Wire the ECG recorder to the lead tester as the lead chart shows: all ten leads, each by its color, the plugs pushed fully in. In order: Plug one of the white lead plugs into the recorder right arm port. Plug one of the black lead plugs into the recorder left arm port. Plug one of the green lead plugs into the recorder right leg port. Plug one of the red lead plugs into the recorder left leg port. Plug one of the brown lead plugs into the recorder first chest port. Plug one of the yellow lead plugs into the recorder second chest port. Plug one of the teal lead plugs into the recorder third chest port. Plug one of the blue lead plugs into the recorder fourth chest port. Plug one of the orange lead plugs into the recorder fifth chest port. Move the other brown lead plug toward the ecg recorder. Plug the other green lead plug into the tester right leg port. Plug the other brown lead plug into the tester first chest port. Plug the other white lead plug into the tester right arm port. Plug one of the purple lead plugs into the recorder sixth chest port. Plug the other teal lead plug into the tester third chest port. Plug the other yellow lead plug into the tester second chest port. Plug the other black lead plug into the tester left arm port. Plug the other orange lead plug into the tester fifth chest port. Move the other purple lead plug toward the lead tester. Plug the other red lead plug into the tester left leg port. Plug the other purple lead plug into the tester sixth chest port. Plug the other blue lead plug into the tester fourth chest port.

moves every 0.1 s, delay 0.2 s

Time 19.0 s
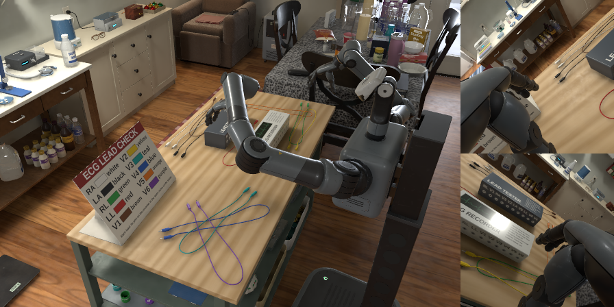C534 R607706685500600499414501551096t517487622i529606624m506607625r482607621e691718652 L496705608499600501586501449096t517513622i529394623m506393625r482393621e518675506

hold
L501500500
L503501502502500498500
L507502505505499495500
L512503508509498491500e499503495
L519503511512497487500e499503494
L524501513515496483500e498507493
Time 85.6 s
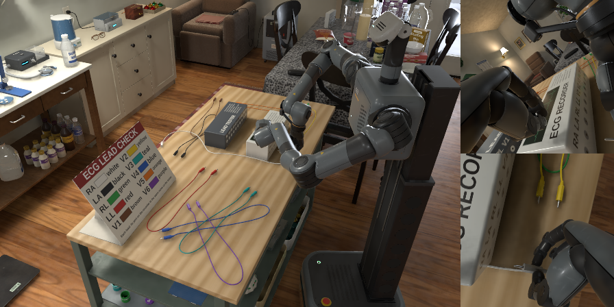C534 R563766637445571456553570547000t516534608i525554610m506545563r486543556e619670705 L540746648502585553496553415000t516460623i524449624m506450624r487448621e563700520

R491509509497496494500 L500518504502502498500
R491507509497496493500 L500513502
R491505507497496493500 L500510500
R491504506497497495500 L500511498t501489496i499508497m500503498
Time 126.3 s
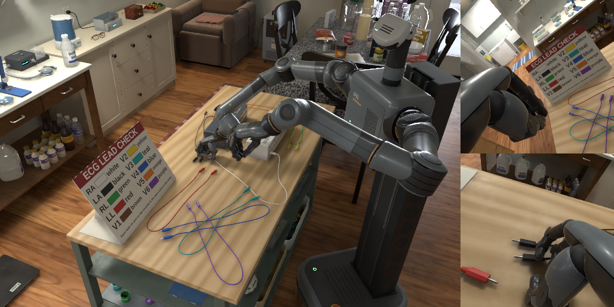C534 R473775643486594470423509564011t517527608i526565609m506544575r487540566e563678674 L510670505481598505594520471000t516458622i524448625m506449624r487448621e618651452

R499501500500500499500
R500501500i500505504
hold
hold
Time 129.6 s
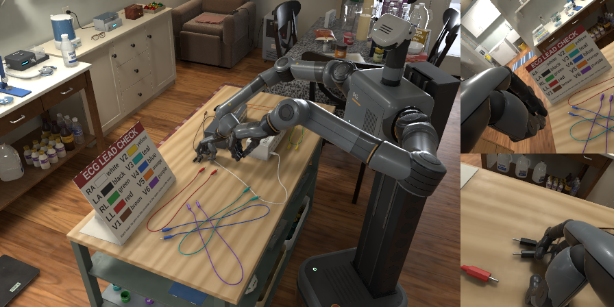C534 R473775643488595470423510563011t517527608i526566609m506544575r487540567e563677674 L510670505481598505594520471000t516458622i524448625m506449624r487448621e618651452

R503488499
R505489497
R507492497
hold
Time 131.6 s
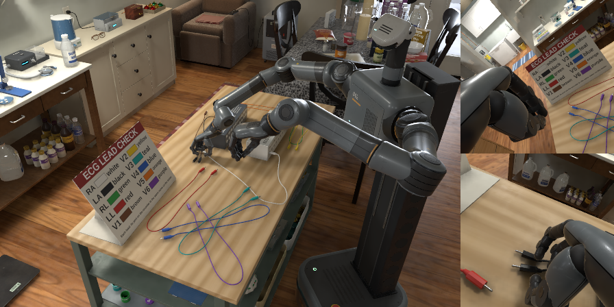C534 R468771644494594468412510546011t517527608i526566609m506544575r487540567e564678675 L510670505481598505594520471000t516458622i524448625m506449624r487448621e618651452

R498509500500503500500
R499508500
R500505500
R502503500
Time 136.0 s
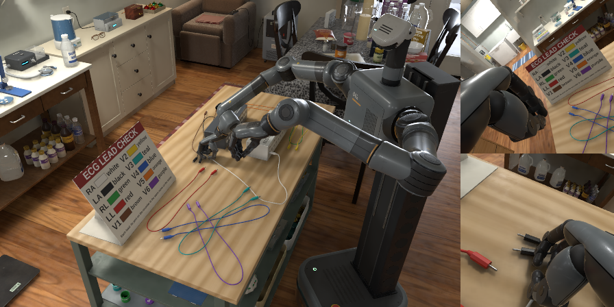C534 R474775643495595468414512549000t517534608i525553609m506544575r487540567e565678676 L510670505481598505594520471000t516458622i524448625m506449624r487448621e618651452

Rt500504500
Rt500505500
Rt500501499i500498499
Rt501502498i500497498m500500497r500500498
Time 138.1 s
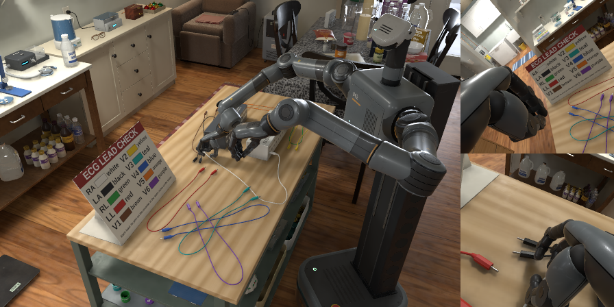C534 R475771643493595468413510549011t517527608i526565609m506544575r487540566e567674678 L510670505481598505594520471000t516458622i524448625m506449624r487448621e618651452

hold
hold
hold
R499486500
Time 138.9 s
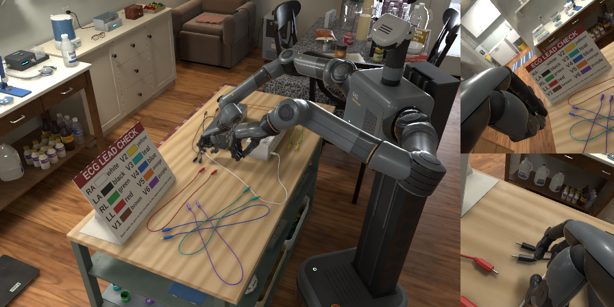C534 R476765642493595468413510549011t517527608i526565609m506544575r487540566e568670680 L509670505481598505594520471000t516458622i524448625m506449624r487448621e618651452

R491527501499498500500
R499520501
R501506501500500501500
hold
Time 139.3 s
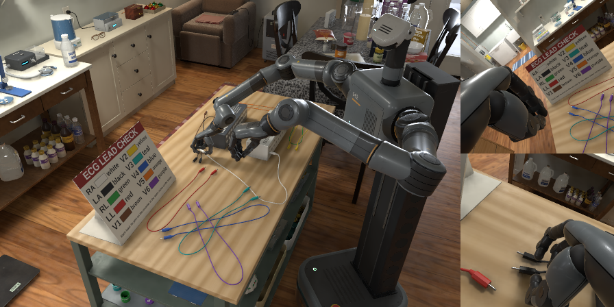C534 R469769643495594468412511545011t517527608i526565609m506544575r487540566e564677676 L509670505481598505594520471000t516458622i524448625m506449624r487448621e618651452

hold
R498504500501501500500
R497508500501503500500
R498509500
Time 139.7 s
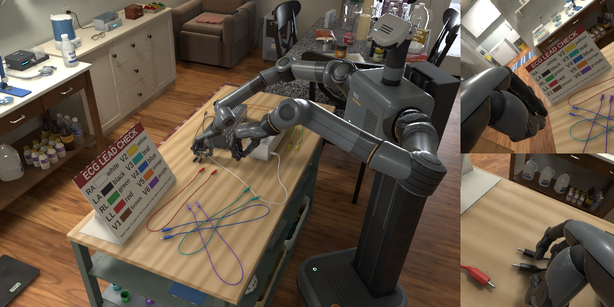C534 R469771643494594468411510545011t517527608i526565609m506544575r487540566e564678675 L510670505481598505594520471000t516458622i524448625m506449624r487448621e618651452

R500506500
R502503500
R504501499
R505500499
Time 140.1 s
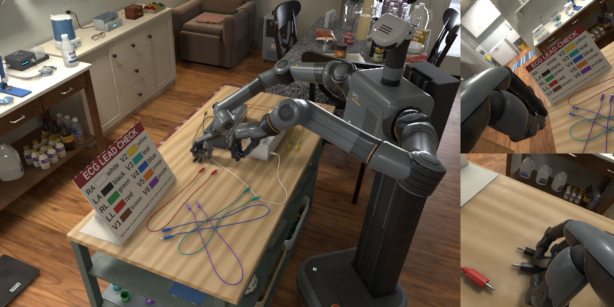C534 R468774643493595468413510548011t517527608i526565609m506544575r487540566e563680674 L509670505481598505594520471000t516458622i524448625m506449624r487448621e618651452

R505500499
R504500499
R504501499
R505502500
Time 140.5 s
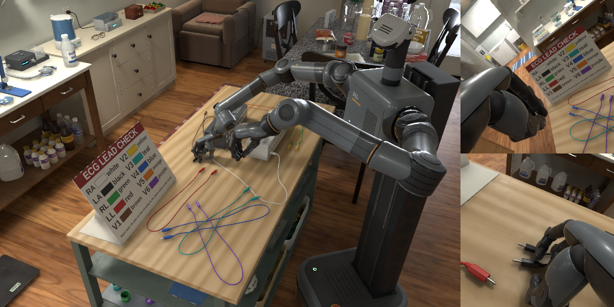C534 R470774643493595469413510548011t517527608i526565609m506544575r487540566e564679674 L510670505481598505594520471000t516458622i524448625m506449624r487448621e618651452

R505502499
R505503499
R505504499i500501500
R505504499
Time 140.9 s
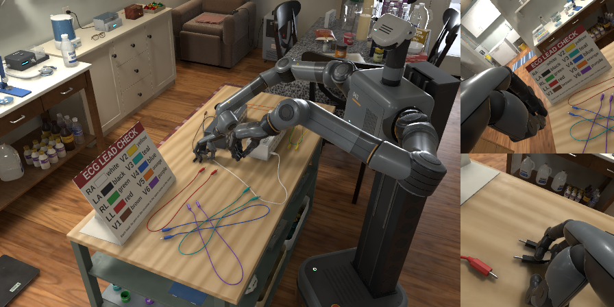C534 R472775643493595468413509548010t517527608i526565609m506544575r487540566e564678675 L510670505481598505594520471000t516458622i524448625m506449624r487448621e618651452

R505505499
R505504499
R506505499i500502502
hold
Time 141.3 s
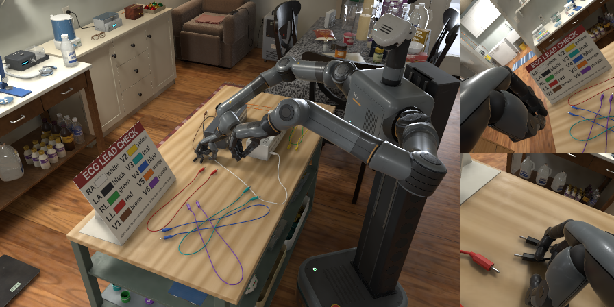C534 R473775642492595469413509548011t517527608i526565608m506544575r487540566e565678676 L510670505481598505594520471000t516458622i524448625m506449624r487448621e618651452

hold
hold
hold
R501506500500500498500
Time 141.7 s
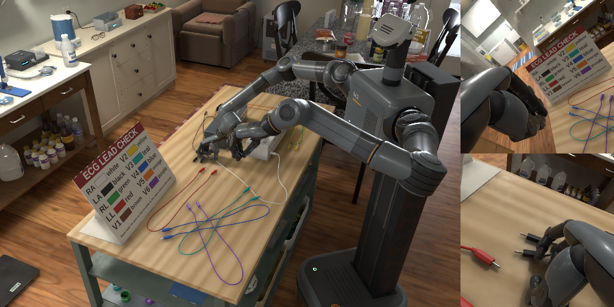C534 R475775642492595469413509548011t517527608i526565608m506544575r487540566e565678676 L510670505481598505594520471000t516458622i524448625m506449624r487448621e618651452

R501508500i500503502
R499501500500500500500
R500500500i500504503
hold
hold
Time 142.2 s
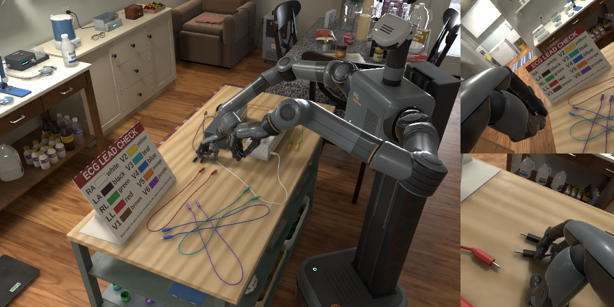C534 R475775642492595469413509548011t517527608i526565609m506544575r487540566e565678676 L510670505481598505594520471000t516458622i524448625m506449624r487448621e618651452

R500502500500500499500i500502502
R500502500
hold
Rt500505500i500495500
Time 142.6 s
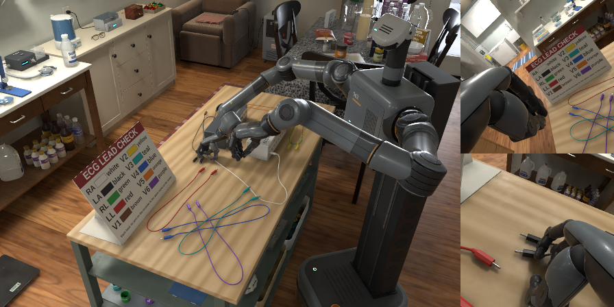C534 R475775642492595469413509548011t517527608i526566610m506544575r487540566e565678676 L510670505481598505594520471000t516458622i524448625m506449624r487448621e618651452

R500502500500499498500i499494499
Ri499494499
R500501500i499494500
R500500500499500499500i500495500
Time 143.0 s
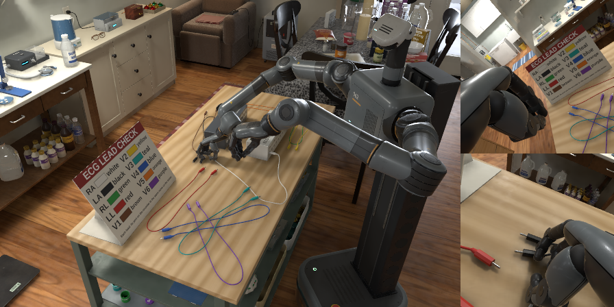C534 R475775642494595469413510548006t517530608i525562609m506544575r487540566e565678676 L510670505481598505594520471000t516458622i524448625m506449624r487448621e618651452

Rt500501500i500495500
Rt500503500i500495500
Rt500504500i500495500
Rt500505500i500495500
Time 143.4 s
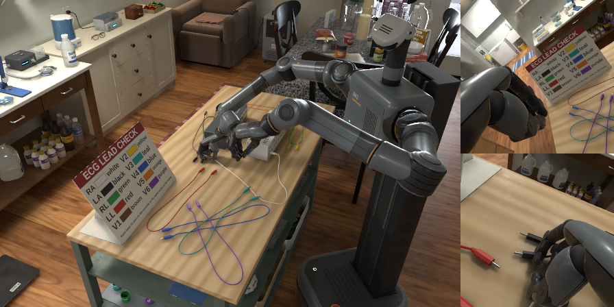C534 R475775642495595468413511547001t517532608i525555609m506544575r487540566e565678676 L510670505481598505594520471000t516458622i524448625m506449624r487448621e618651452

Rt500505500i500495499
R500501499t500505500i500496499
Rt500505499
Rt500506499
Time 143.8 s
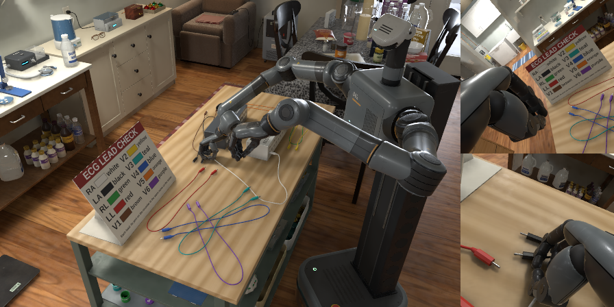C534 R475775642495595468413511547000t517537608i524550609m506544575r487540566e565678676 L510670505481598505594520471000t516458622i524448625m506449624r487448621e618651452

hold
R500501500t501506499
R500500500t501502499i500502500
Rt501496498i501509499
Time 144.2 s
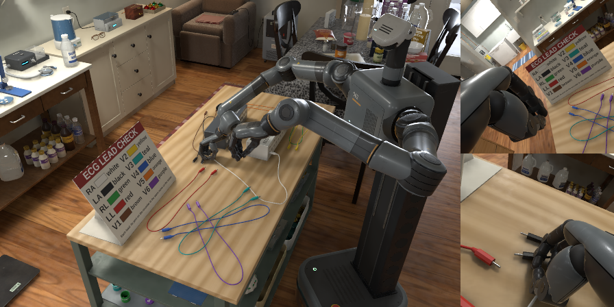C534 R475775642495595468413511547000t516540609i524549609m506544575r487540566e565678676 L510670505481598505594520471000t516458622i524448625m506449624r487448621e618651452

R500501500501501501500t501490499i502516499
Rt501487499i502519498
Ri502515499
Rt500495500
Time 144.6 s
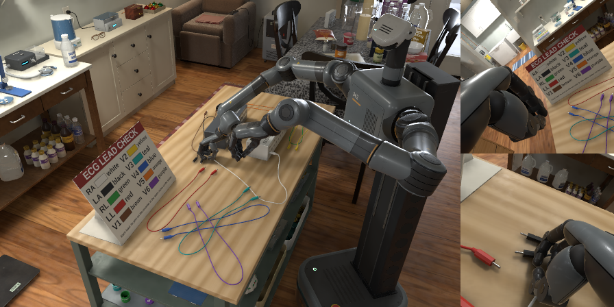C534 R475775642494595468413510548000t517536608i525558608m506544575r487540566e565678676 L510670505481598505594520471000t516458622i524448625m506449624r487448621e618651452

Ri500502500
Ri500499501
Ri500497501
R501498500i500497502
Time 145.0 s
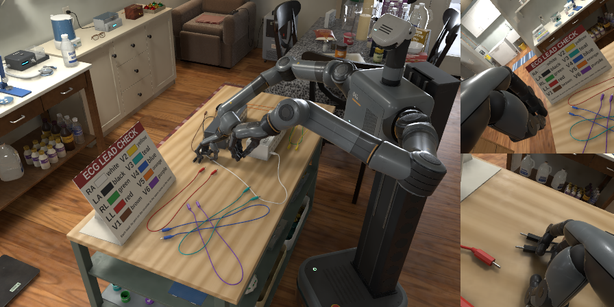C534 R475775642494595469413510548014t518527608i526572607m506544575r487540566e565678676 L510670505481598505594520471000t516458622i524448625m506449624r487448621e618651452

R501496500i500497502
R501492500i500497501
R502489500i500497500
R505489499
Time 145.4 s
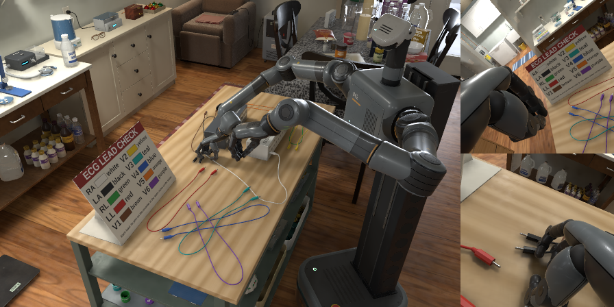C534 R475775642494595469413510548013t518527608i526569609m506544575r487540566e565677677 L510670505481598505594520471000t516458622i524448625m506449624r487448621e618651452

R508490498
R506494499
hold
hold
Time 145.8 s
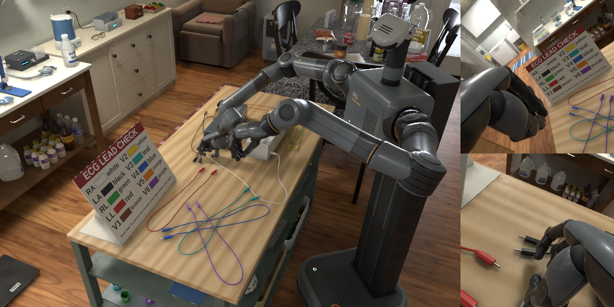C534 R477770642494595469413510548011t518527608i526566609m506544575r487540566e567674679 L510670505481598505594520471000t516458622i524448625m506449624r487448621e618651452

hold
hold
R498485500
R494473501500499500500
